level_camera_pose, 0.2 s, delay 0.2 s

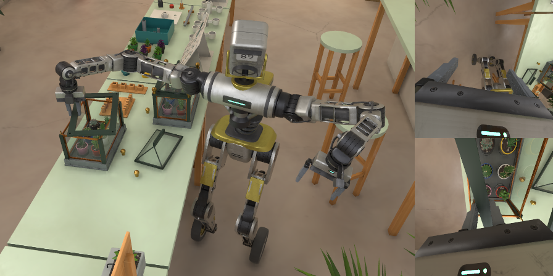R -531 1069 1369, 0 100 1, 99 0 11, 27. L 376 933 849, -24 97 10, -89 -26 37, 110. Base. Camera 1315, 2 66 75, 100 -4 0
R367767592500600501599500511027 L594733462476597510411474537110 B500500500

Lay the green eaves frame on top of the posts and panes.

R360770607501600502599499488017
